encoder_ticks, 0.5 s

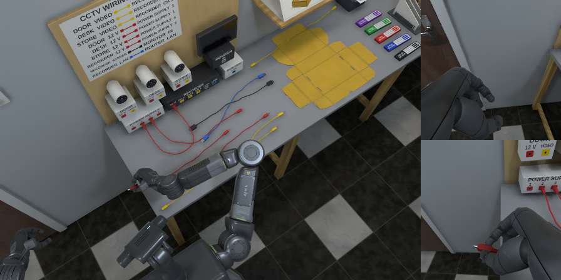R joints 137 46 -103 131 -121 57 -51, 511 -34 903, 16 65 -74, 97 -23 0, 1, tips 16 35 124, 16 58 124, 7 45 62, -10 43 55, -22 42 51. L joints 149 76 -82 112 -78 88 -115, 465 299 1054, 12 -46 -88, -97 -24 0, 14, tips 15 -26 124, 15 -68 126, 6 -44 74, -10 -40 66, -22 -39 59. Torso joints 99. Base. Camera -73 -53 2246, 39 -23 -89, -56 -83 -3
3607,2566,871,3537,675,2695,1466,1,16,35,124,16,58,124,7,45,62,-10,43,55,-22,42,51,3748,2910,1111,3317,1156,3044,740,14,15,-26,124,15,-68,126,6,-44,74,-10,-40,66,-22,-39,59,99,0,0,2048

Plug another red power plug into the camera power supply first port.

3592,2464,864,3524,588,2899,1735,0,17,44,121,17,49,122,7,45,62,-10,42,56,-21,42,51,3748,2910,1111,3318,1156,3044,740,14,14,-27,124,15,-68,125,6,-44,74,-10,-40,66,-21,-39,59,99,0,0,2048
